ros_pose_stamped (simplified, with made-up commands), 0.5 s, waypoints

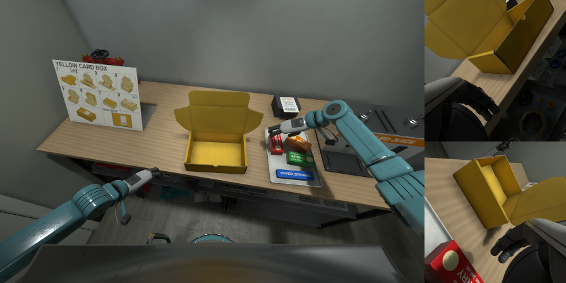R 553 -304 855, 34 -2 -94, 7 100 0, 63, tips 15 8 124, 21 86 125, 4 85 125. L 345 237 795, 12 -7 -99, -86 49 -14, 64, tips 15 -7 124, 21 -87 125, 4 -86 125. Base. Head 0 54. Camera 123 0 1407, 58 0 -81, 0 -100 0
right_pose: {position: {x: 0.5535, y: -0.3039, z: 0.8547}, orientation: {x: 0.033, y: 0.984, z: -0.006, w: 0.174}}
right_gripper: {position: 0.0625}
right_thumb: {thumb_x: 0.0147, thumb_y: 0.0080, thumb_z: 0.1239}
right_index: {index_x: 0.0213, index_y: 0.0857, index_z: 0.1252}
right_middle: {middle_x: 0.0038, middle_y: 0.0854, middle_z: 0.1253}
left_pose: {position: {x: 0.3447, y: 0.2366, z: 0.7949}, orientation: {x: -0.499, y: 0.864, z: -0.061, w: 0.036}}
left_gripper: {position: 0.0639}
left_thumb: {thumb_x: 0.0150, thumb_y: -0.0074, thumb_z: 0.1244}
left_index: {index_x: 0.0207, index_y: -0.0865, index_z: 0.1252}
left_middle: {middle_x: 0.0044, middle_y: -0.0861, middle_z: 0.1251}
base: {forward: 0.0000, left: 0.0000, turn_left: 0.000}
head: {pan: 0.000, tilt: 0.950}

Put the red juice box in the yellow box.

right_pose: {position: {x: 0.5528, y: -0.3052, z: 0.7934}, orientation: {x: 0.033, y: 0.984, z: -0.007, w: 0.174}}
right_index: {index_x: 0.0213, index_y: 0.0859, index_z: 0.1252}
left_pose: {position: {x: 0.3446, y: 0.2364, z: 0.7953}, orientation: {x: -0.499, y: 0.864, z: -0.061, w: 0.036}}
left_gripper: {position: 0.0641}
left_thumb: {thumb_x: 0.0148, thumb_y: -0.0074, thumb_z: 0.1244}
left_middle: {middle_x: 0.0044, middle_y: -0.0861, middle_z: 0.1250}
base: {forward: -0.0001, left: 0.0003, turn_left: 0.000}
